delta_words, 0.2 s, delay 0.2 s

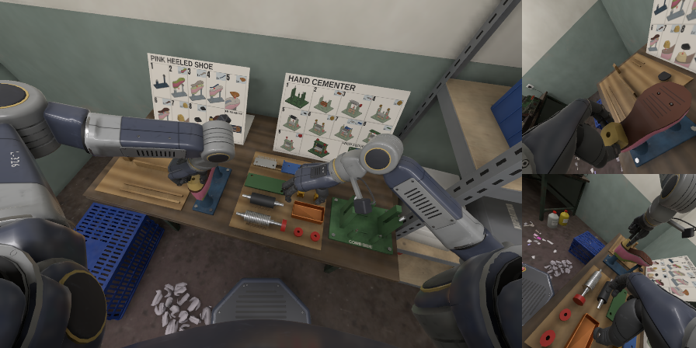R 119 526 259, 0 100 0, -98 0 18, 65, tips 15 7 124, 24 86 125, 6 87 125, -10 40 66, -21 39 59. L -196 521 322, -1 100 0, 97 1 -25, 34, tips 15 -22 124, 23 -71 125, 6 -71 125, -10 -42 56, -22 -42 51. Base. Head 0 57. Camera 696, 0 84 54, 100 0 0

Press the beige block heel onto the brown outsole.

R right 0 open 1t500500500i500500500m500500500r500500500l500500500 L down 12 tipaway 0 close 15t504463486i498521494m499519493r500501501l501500500 B500500500
